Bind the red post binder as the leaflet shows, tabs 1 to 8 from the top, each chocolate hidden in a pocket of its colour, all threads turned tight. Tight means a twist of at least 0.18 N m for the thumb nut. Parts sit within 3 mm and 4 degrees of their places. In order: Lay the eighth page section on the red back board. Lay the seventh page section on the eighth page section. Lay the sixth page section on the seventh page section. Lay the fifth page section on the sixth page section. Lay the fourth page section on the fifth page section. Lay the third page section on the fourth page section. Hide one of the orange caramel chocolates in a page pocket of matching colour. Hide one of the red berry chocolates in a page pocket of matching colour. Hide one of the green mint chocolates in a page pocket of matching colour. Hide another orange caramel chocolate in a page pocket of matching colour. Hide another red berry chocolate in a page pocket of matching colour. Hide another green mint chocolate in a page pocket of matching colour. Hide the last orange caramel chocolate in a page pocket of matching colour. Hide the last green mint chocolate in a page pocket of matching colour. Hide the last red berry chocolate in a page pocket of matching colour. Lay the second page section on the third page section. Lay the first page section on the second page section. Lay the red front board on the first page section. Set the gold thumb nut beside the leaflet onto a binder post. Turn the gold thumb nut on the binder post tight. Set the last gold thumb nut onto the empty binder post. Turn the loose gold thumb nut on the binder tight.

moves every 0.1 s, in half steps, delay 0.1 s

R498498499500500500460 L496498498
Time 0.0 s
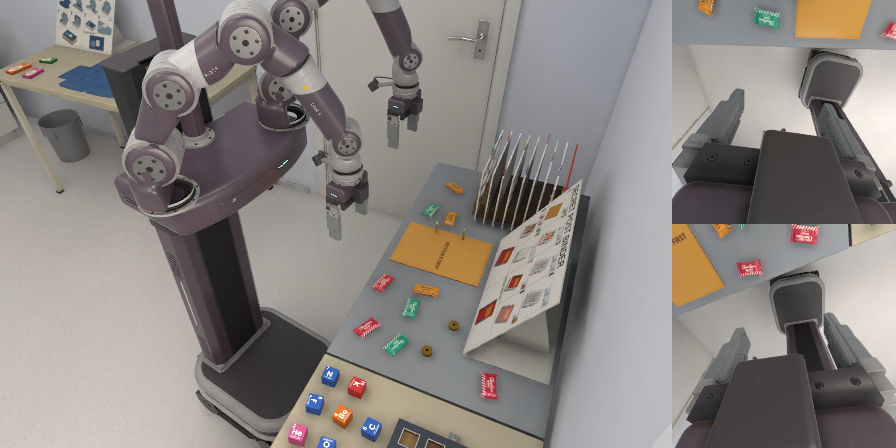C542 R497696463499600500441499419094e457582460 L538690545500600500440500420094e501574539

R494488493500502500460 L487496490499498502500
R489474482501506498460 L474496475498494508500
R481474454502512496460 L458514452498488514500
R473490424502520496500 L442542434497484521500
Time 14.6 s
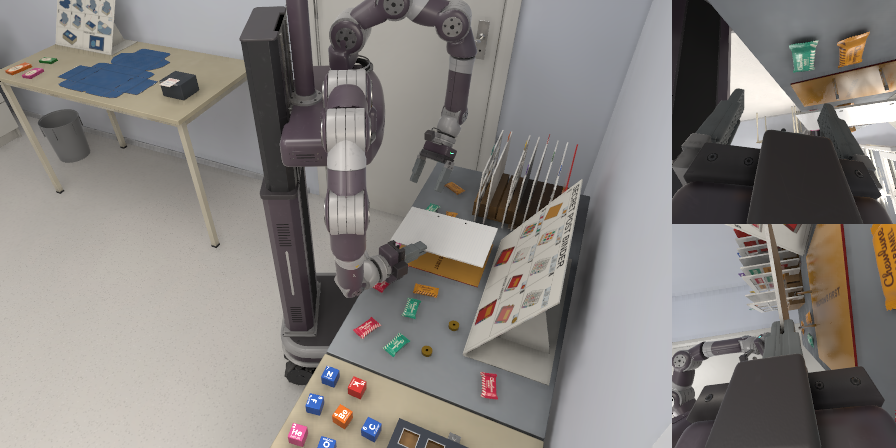C542 R547738487584506554497600493003e497667442 L558739553461577449558478422094e573626585

hold
R499498502501500498500
hold
R499502502
R500508504
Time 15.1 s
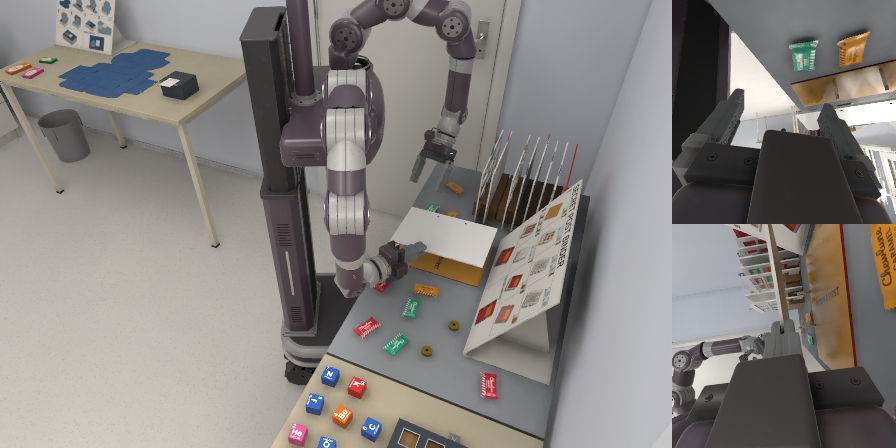C542 R547738487584506554497600493003e497667442 L558739553461577450558478422094e573626585

R501512507503500499500
R501514507
R500510504503500499500
R498504504
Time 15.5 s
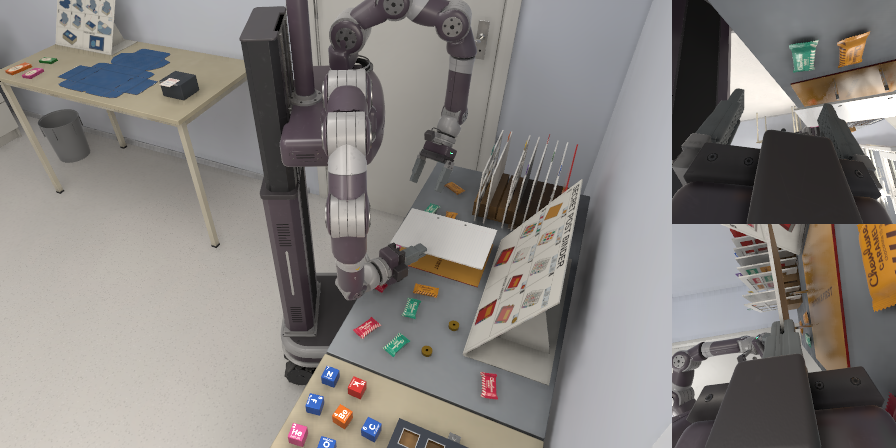C542 R547741488584505554497600494003e497671443 L558739553461577449558478422094e573626585

hold
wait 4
R499496502
hold
hold
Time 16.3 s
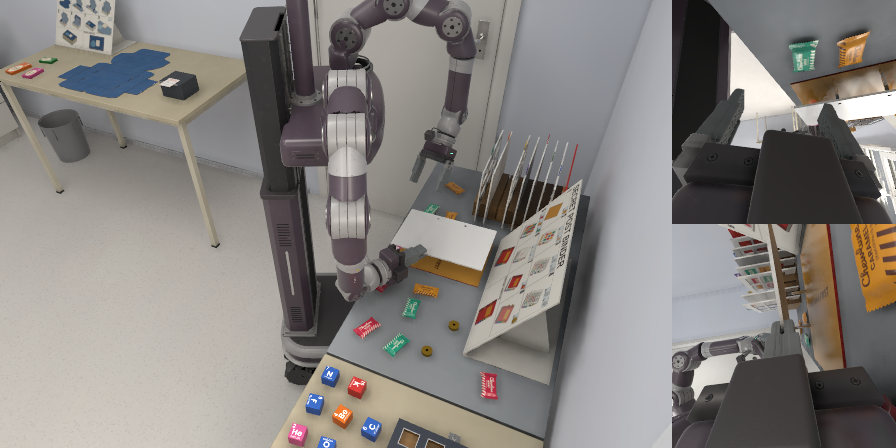C542 R547742488584505554497600495003e497672444 L558739553461577449558478422094e573626585

hold
R498498504
R498502504
R499504502
R499506502
R499506502
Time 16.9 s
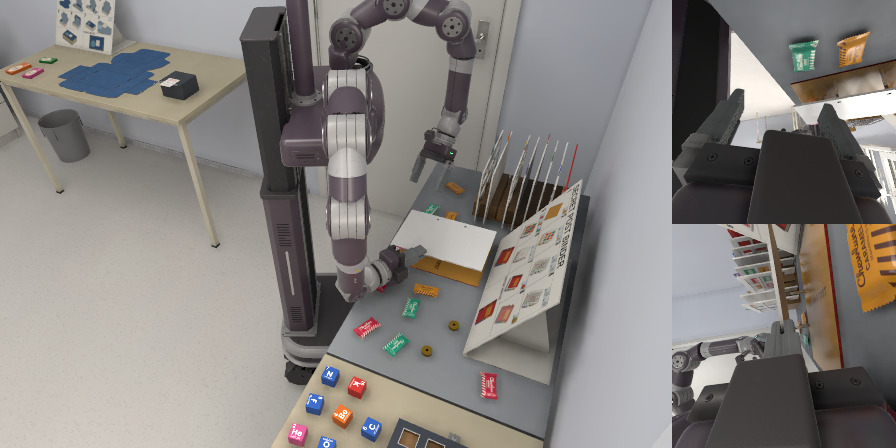C542 R547743488584505554497600495003e497672444 L558739553461577449558478422094e573626585

R498504504495500502500
R498500504489500504500
R498496504489500506500
R499496502489500504500
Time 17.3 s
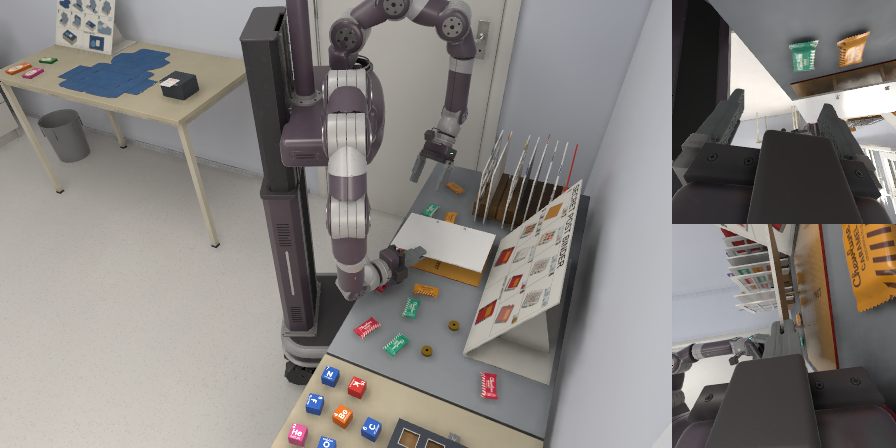C542 R547744488584510554495599490003e497672444 L558739553461577450558478422094e573626585

R499498502495500502500
hold
hold
R499496502500500500540
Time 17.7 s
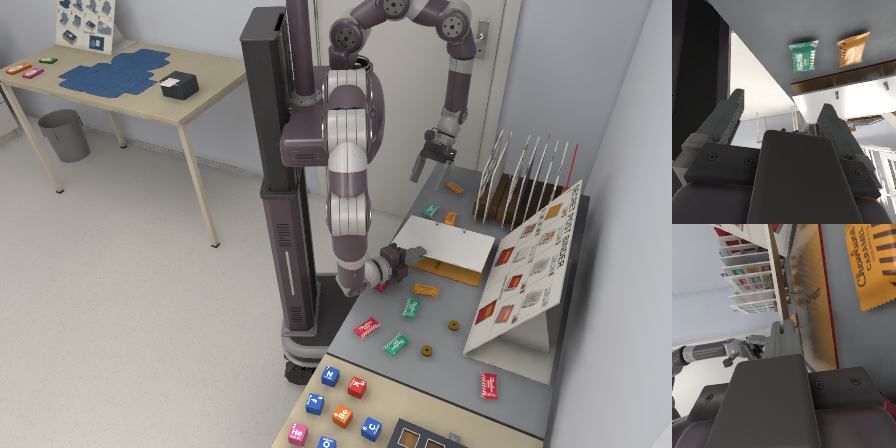C542 R547744489583514553492599486003e498669443 L558739553461577450558478422094e573626585

R499496502500500500540
R499498502500500500536
hold
hold
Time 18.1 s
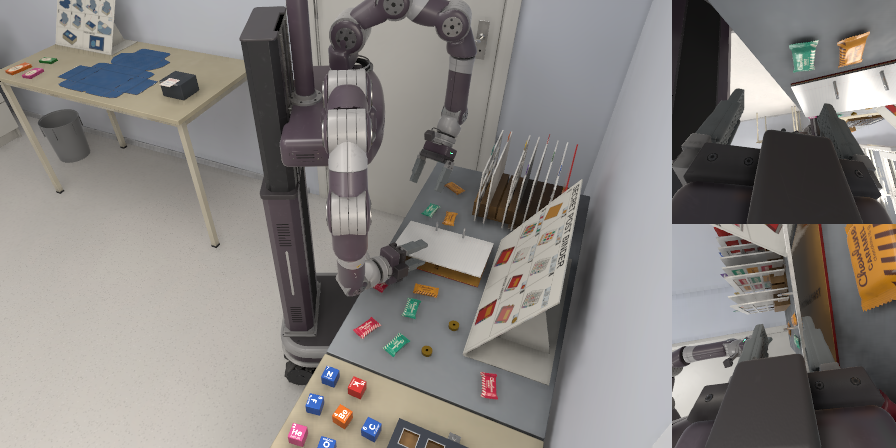C542 R547744489583515553492599486059e498669443 L558739553461577449558478422094e573626585

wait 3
R494498499
R477494487
R459486475
R448460469
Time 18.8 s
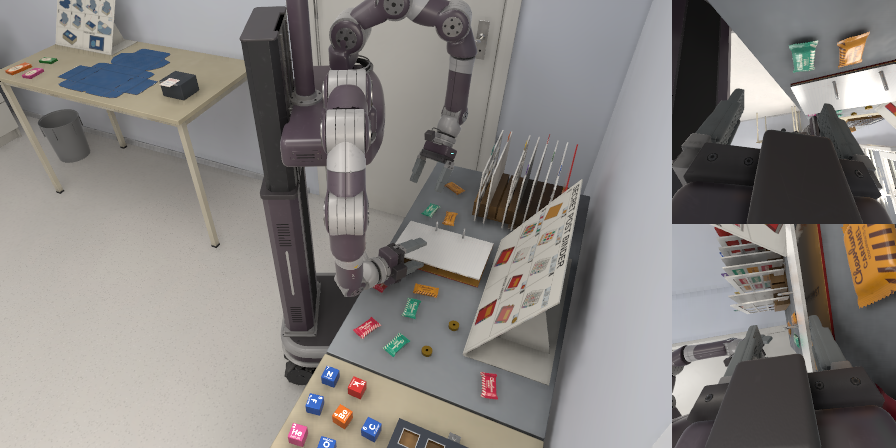C542 R546744488583514553492599486060e495668443 L558739553461577449558478422094e573626585

R453432474496496498500
R494418499487488494500
R540420527476476491500
R569436542466468489500
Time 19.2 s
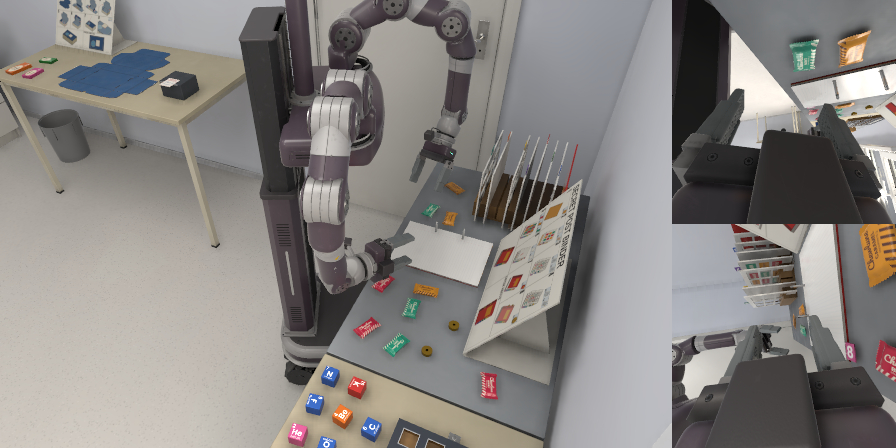C542 R538731483582516555494598481060e488655439 L558739553461577449558478422094e573626585

R577454548463466485500
R576464550463466485500
R574466549463466485500e631432549 Le498500499
R573466547463466485500
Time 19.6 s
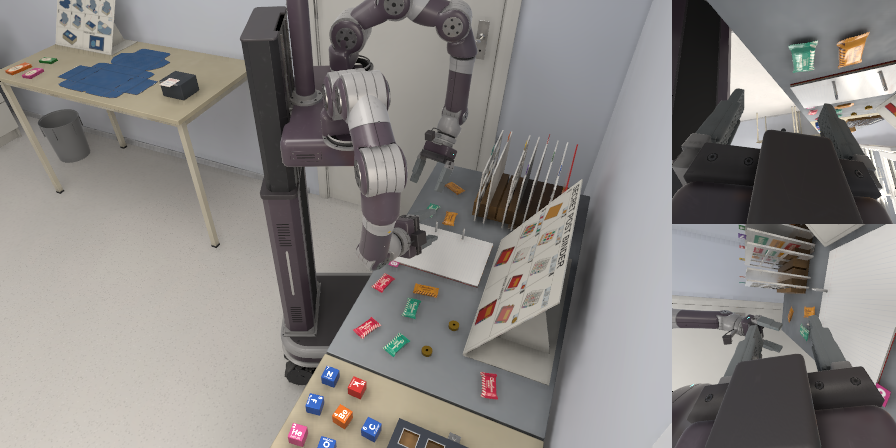C542 R554721492568526568510589456060e517638439 L558739553461577450558478422094e573626585

R573466547461468484500
R575466548461468484500
R575464548460466486500
R575466548462466487500
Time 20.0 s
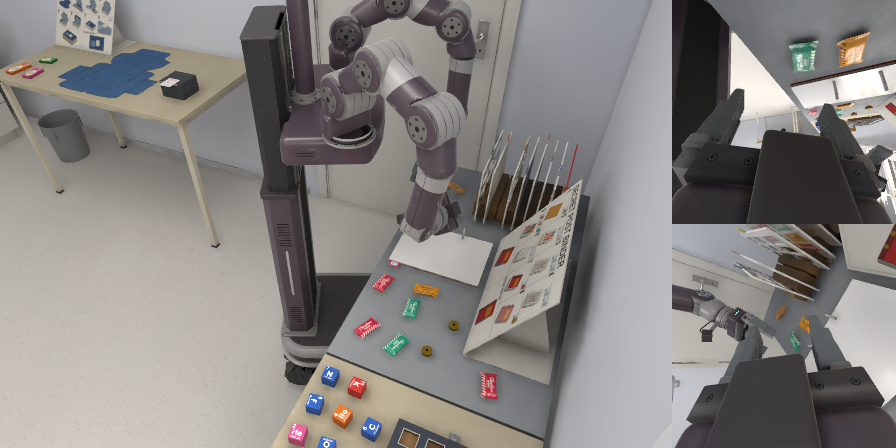C542 R568715500555539574529574439060e542621455 L558739553460577450558478422094e572626585

R576466546463466485500
R576466546461466484500
R577468544460468486500
R577470544462468487500
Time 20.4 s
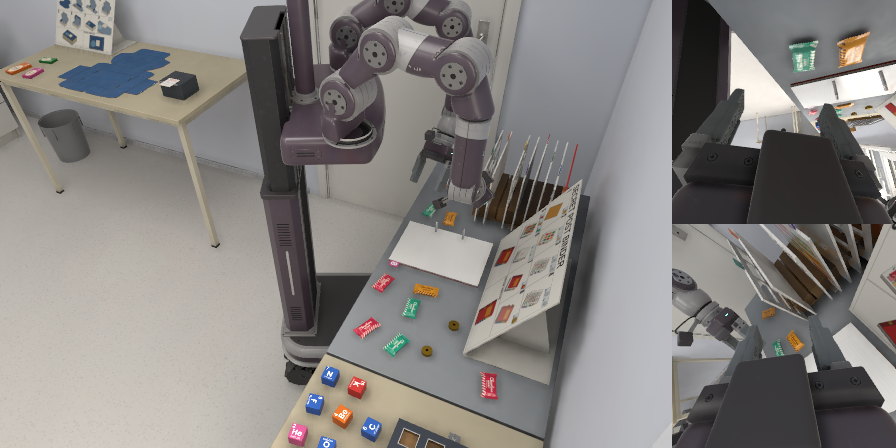C542 R585708510540556572552551431060e555605475 L558739553461577450558478422094e572626585

R577472544462466487500
R577474542462466487500
R577476544462466487500
R576486546463468485500
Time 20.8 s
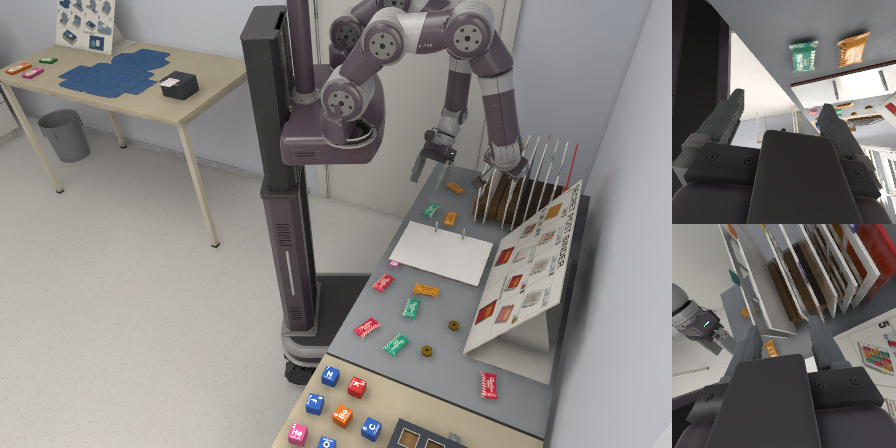C542 R605702520528575560576522438060e560596492 L558739553461577450558478422094e572626585

R573494547466472487500
R555506543477480492500
R532516535487490494500
R514512517
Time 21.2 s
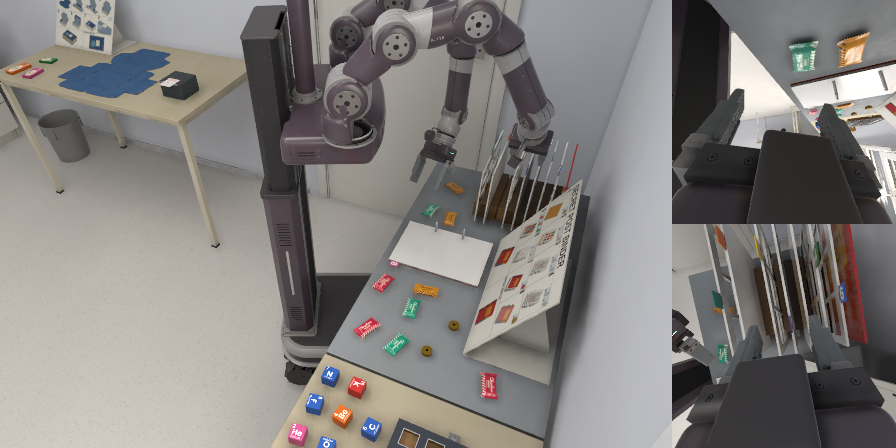C542 R620701529523586546588502453060e565596505 L558739553461577449558478422094e572626585

R500504504500500500500
hold
hold
hold
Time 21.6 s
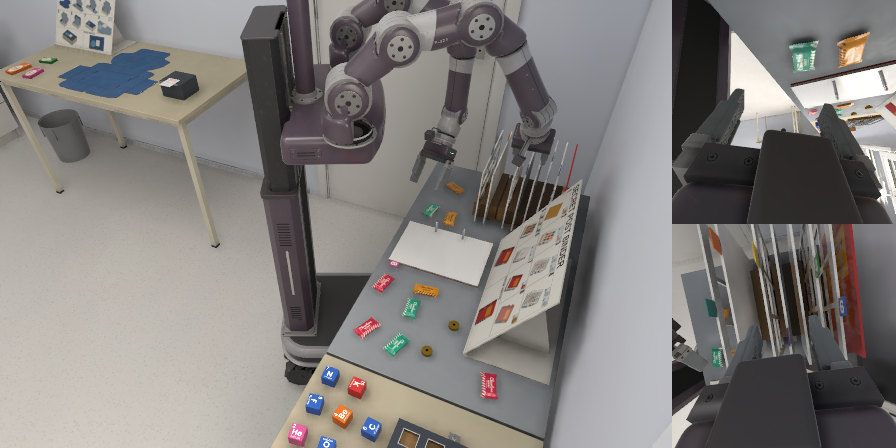C542 R622703532523587545589500455060e567598507 L558739553461577449558478422094e572626585

hold
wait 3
R498498499500500500460
R497498501500500500460
R497498501500500500460
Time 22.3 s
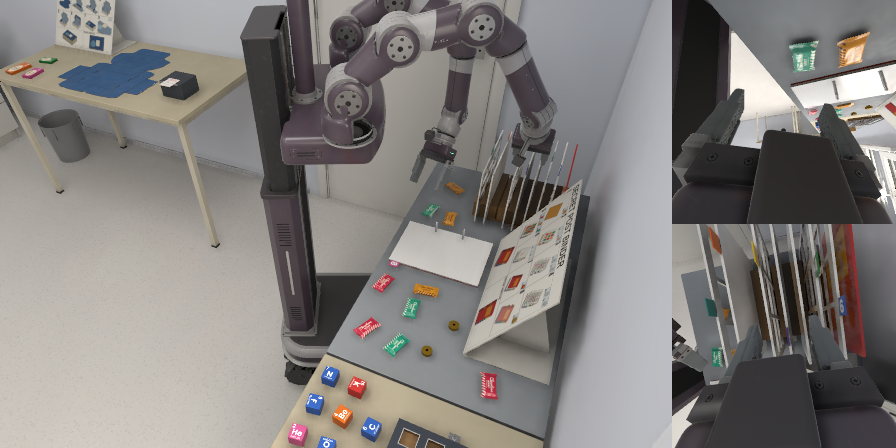C542 R622703531523587545589500454045e567598507 L558739553461577449558478422094e572626585

R497498501500500500483
hold
hold
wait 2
R502506505
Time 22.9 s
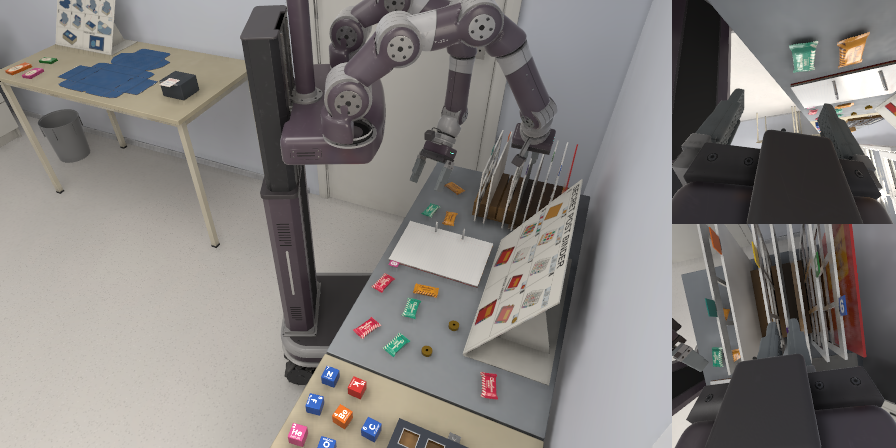C542 R622703531523587545589500454013e567598507 L558739553461577449558478422094e572626585

R506518516
R511528525
R513532530
R513534530
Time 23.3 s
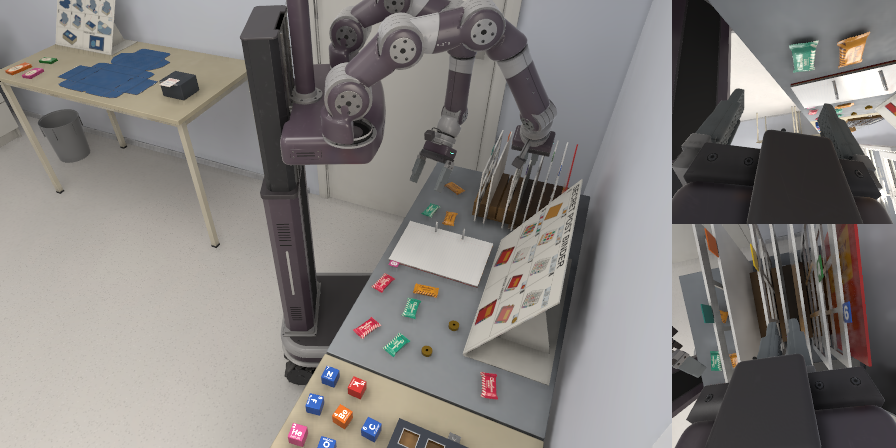C542 R624707534522587545589500455013e569601509 L558739553461577449558478422094e572626585

R513532530
R511526525
R508522521
R505514513
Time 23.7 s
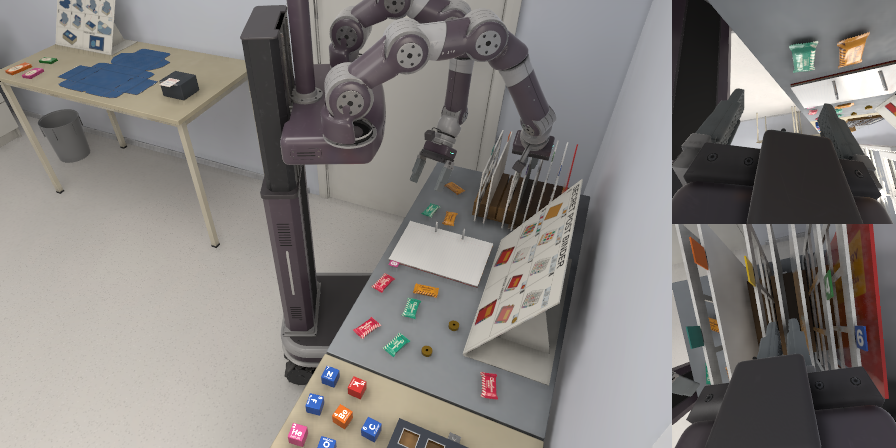C542 R627714541522587545589500455013e572609513 L558739553461577449558478422094e572626585

hold
R497498501
hold
hold
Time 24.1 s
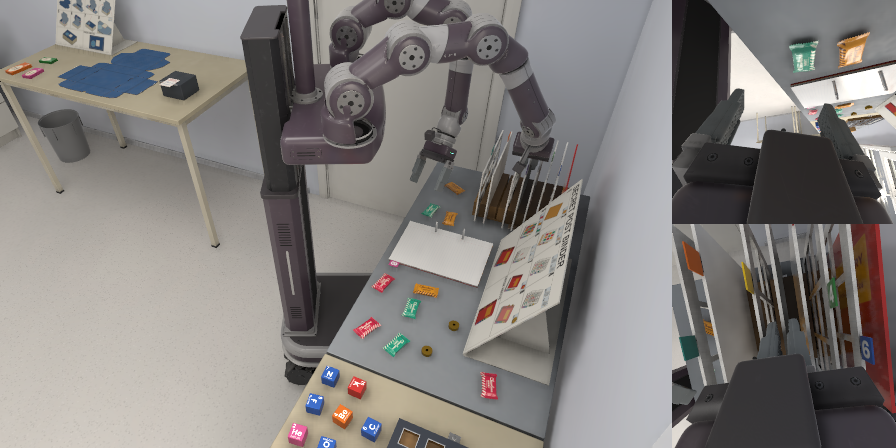C542 R628716542523587545589500454013e573611514 L558739553461577449558478422094e572626585

R497498501500500500487
hold
hold
hold
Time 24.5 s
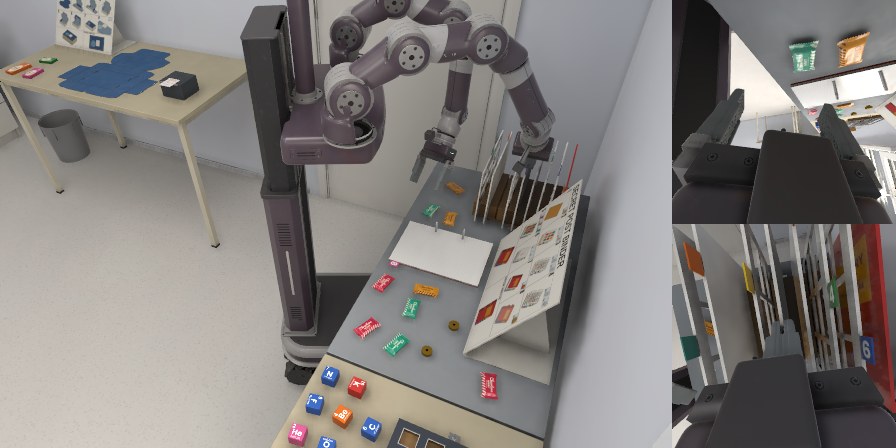C542 R628716543523587545589500454003e573611514 L558739553461577449558478422094e572626585

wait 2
R498474499
R496446498
R495418496501500498500
R494402489503500497500
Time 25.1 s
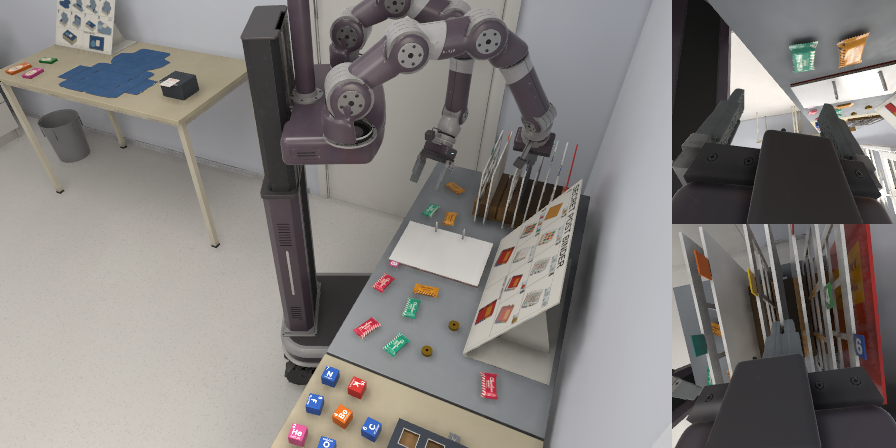C542 R628711542523587544589500454003e571606514 L558739553460577449558478422094e572626585

R487392470508498497500
R481390450512498497500
R476394438515500496500
R472398432517502497500
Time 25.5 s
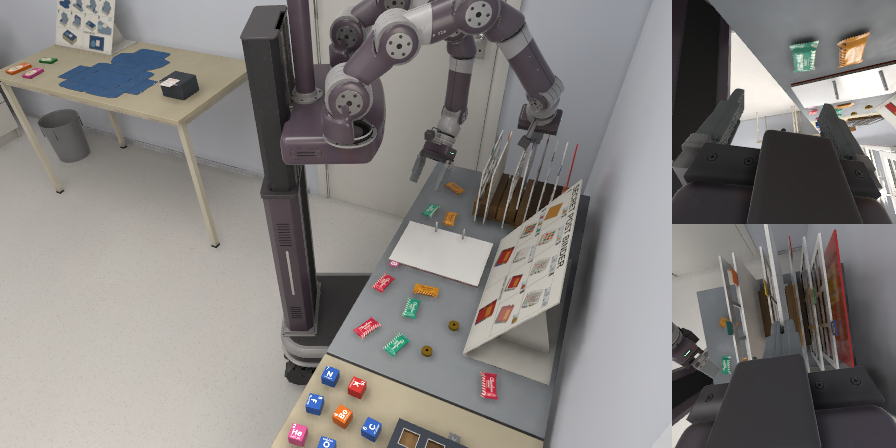C542 R626689536524584549589501455003e563590508 L558739553460577449558478422094e572626585

R465406427521504498500
R459414422525506498500
R451430420530512501500
R442448420535518505500
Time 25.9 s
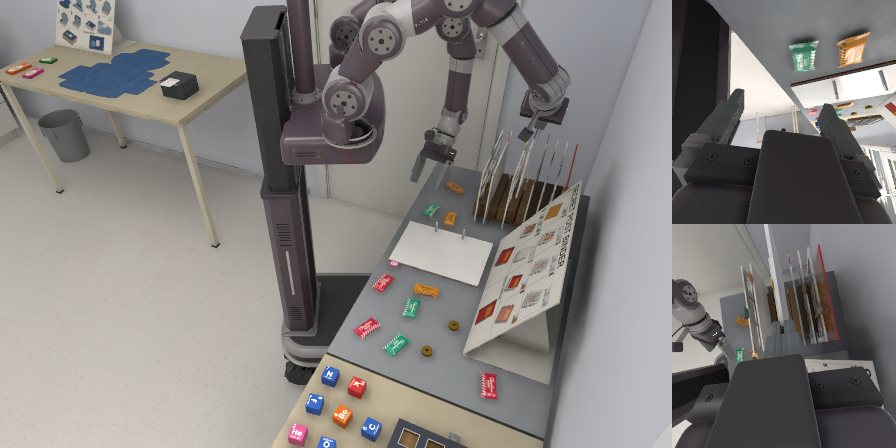C542 R618669520528574561588506452003e552579497 L558739553461577449558478422094e572626585

R438476430537522510500
R436504444537524515500
R437526456537526515500
R438538463536526517500
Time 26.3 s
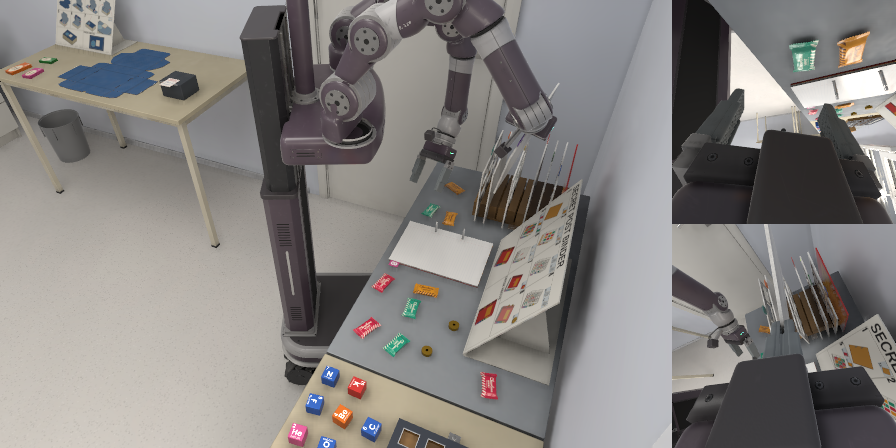C542 R605663505535558574578526443003e545578484 L558739553461577449558478422094e572626585

R437546469536526517500
R436552471536526517500
R436554471536526517500
R436554473538524518500
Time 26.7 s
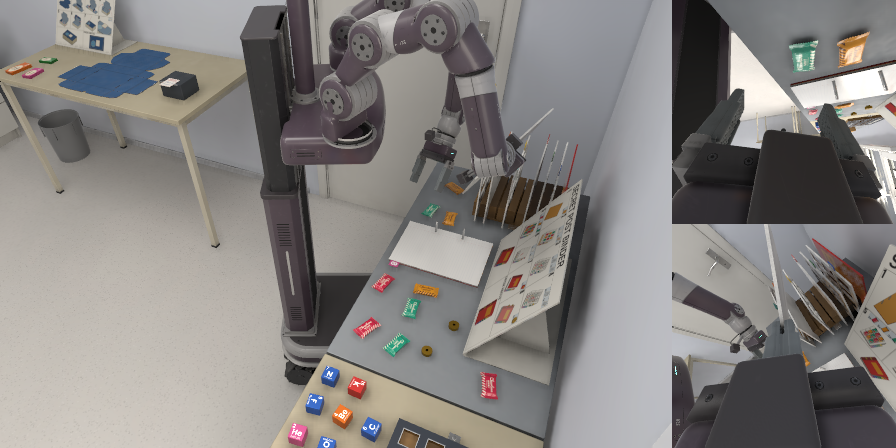C542 R592673497545541580561552440003e544587470 L558739553461577449558478422094e572626585

R435556474539524516500
R435558474537524515500
R435564474537524515500
R438568478537524515500
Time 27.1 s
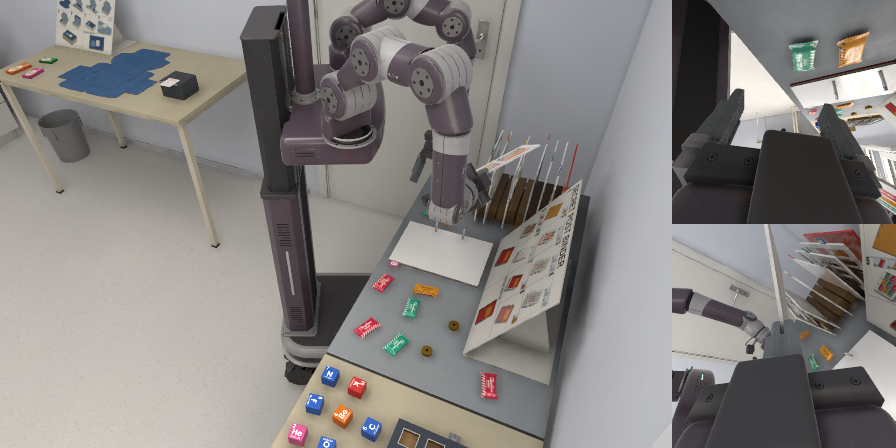C542 R578686491556523579542575449003e539605453 L558739553461577449558478422094e572626585

R439574483536524517500
R440580486536524519500
R443588489535526520500
R448596494534526522500
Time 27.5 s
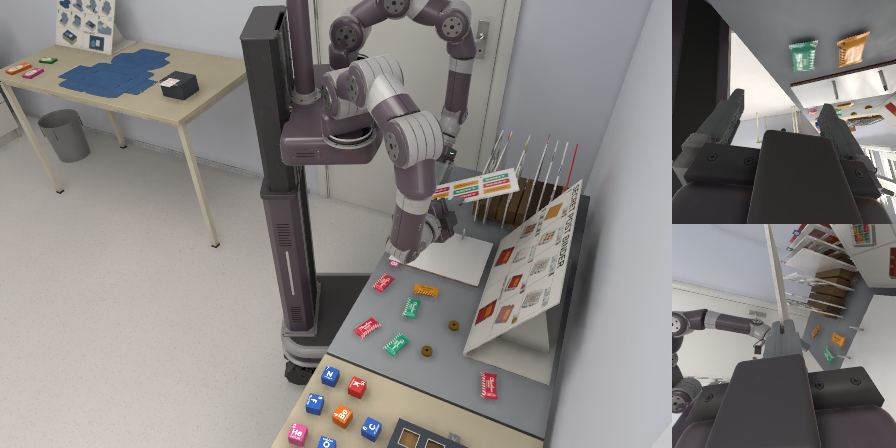C542 R565702486569508572524591466003e526629440 L558739553461577449558478422094e572626585

R453606496531524523500
R459610499528522521500
R469598501520516518500
R479584503513512515500
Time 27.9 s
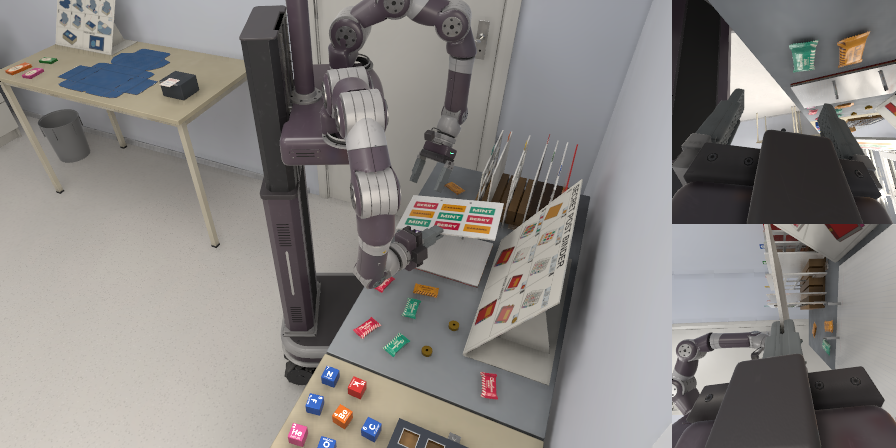C542 R556722485579504561507599485003e509656438 L558739553461577449558478422094e572626585

R488564503507506508500
R493546501503502503500
R497522503501502503500
hold
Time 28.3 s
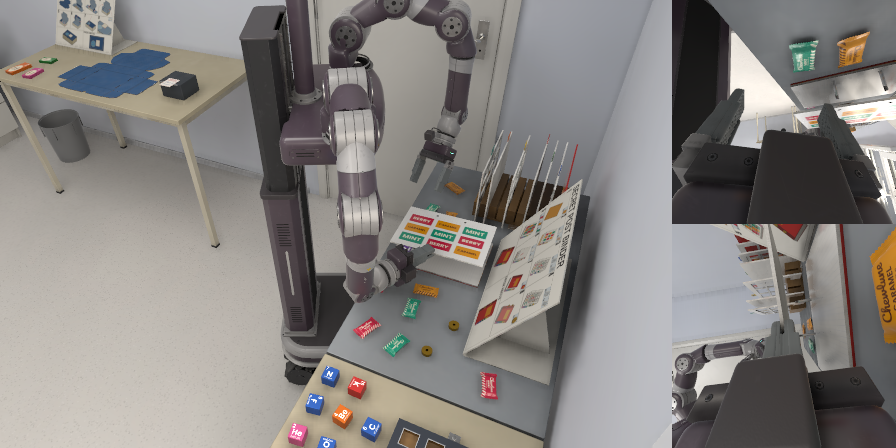C542 R552740485583505555498600495003e503670442 L558739553461577449558478422094e572626585

R499498502
hold
R497498501
R497502501
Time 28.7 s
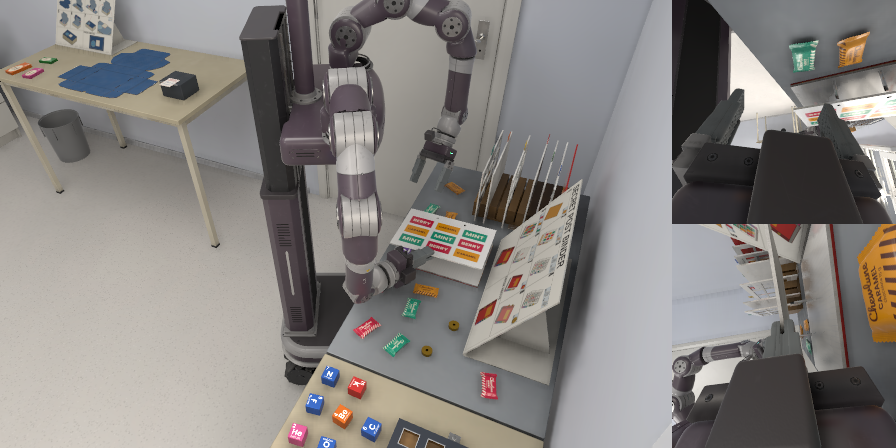C542 R552741485584506554497600495003e503670443 L558739553461577450558478422094e572626585

R498506499503500499500
R499506502
R499506502
R499506502
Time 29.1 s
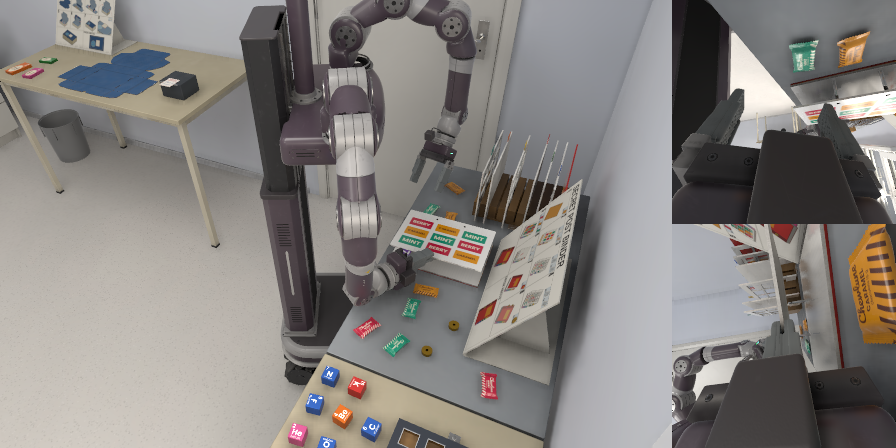C542 R552743485584505555497600496003e503672443 L558739553461577450558478422094e572626585

R499506502
R499504502495500502500
R498500504489500504500
R498496504489500506500
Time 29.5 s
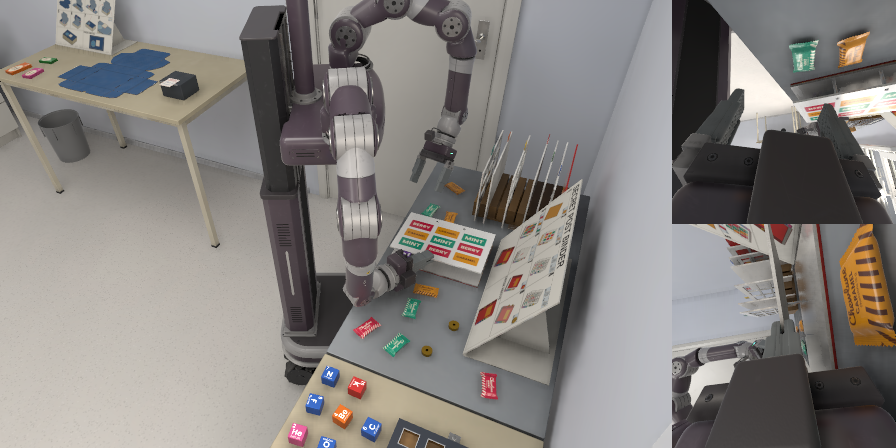C542 R552744485584508554495600493003e503673444 L558739553461577450558478422094e572626585

R498498504489500506500
hold
hold
hold
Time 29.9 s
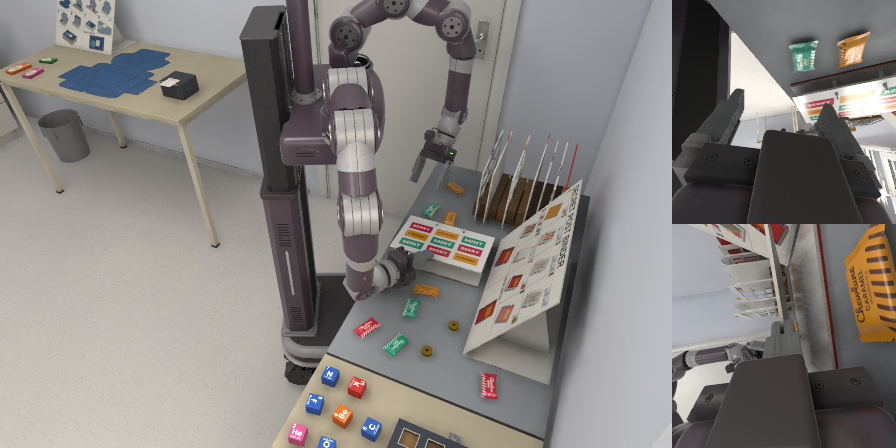C542 R552744485583514554492599487003e503669442 L558739553461577449558478422094e572626585

R497498501498500499540
R497498501498500499540
R497496501500500500540
R499496502500500500525
R499498502
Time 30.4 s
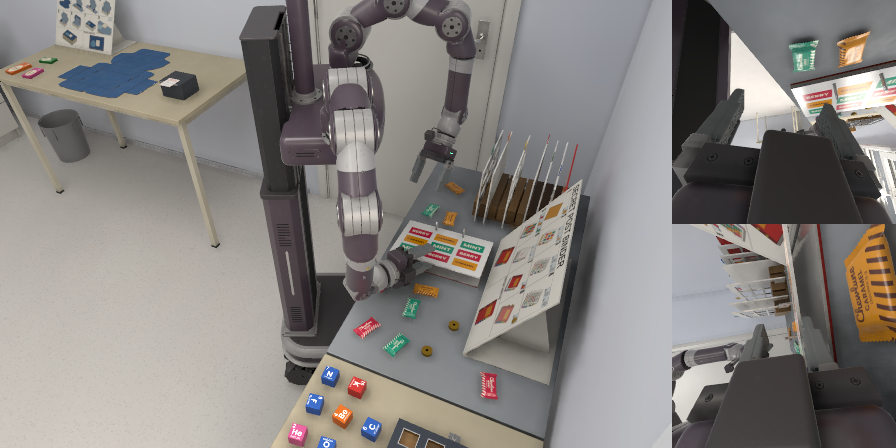C542 R552744485583514553492599486043e503668442 L558739553461577450558478422094e572626585

hold
hold
hold
R487496494
R467492481
